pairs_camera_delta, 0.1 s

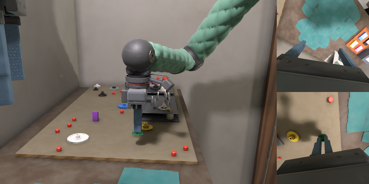R -1 101 701, -1 97 26, -8 26 -96, 11. L -150 -14 281, 0 97 26, 34 24 -91, 110. Base. Camera 1153, 0 -97 -26

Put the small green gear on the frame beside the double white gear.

R: position x=+21 y=-29 z=+41 rotation rx=+0.2 ry=+0.1 rz=-0.2 grip=-11 | L: position x=+1 y=-1 z=+1 rotation rx=+0.0 ry=+0.0 rz=+0.1 | base forward=+0 left=+0 turn_left=+0.0
